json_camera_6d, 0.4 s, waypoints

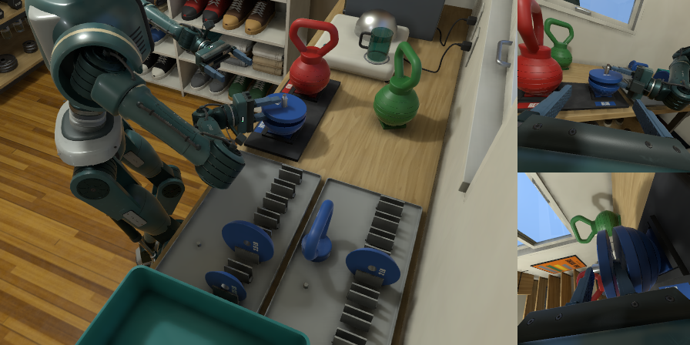R 47 -187 1227, 93 -24 27, -3 70 72, 35. L -73 -316 1323, 73 56 -38, -67 54 -50, 110. Base. Camera 1712, 0 -69 -72
{"right": {"position": [0.047, -0.187, 1.227], "rotation": [0.354, 0.678, -0.644, -0.029, 0.696, 0.717], "gripper": 0.035}, "left": {"position": [-0.073, -0.316, 1.323], "rotation": [0.076, -0.628, -0.774, -0.674, 0.539, -0.504], "gripper": 0.110}, "base": [0.000, 0.000, 0.000]}

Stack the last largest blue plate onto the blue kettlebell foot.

{"right": {"position": [-0.005, -0.170, 1.212], "rotation": [0.358, 0.653, -0.667, -0.067, 0.730, 0.680], "gripper": 0.034}, "left": {"position": [-0.074, -0.317, 1.323], "rotation": [0.075, -0.628, -0.775, -0.674, 0.540, -0.503], "gripper": 0.110}, "base": [0.000, 0.000, 0.000]}
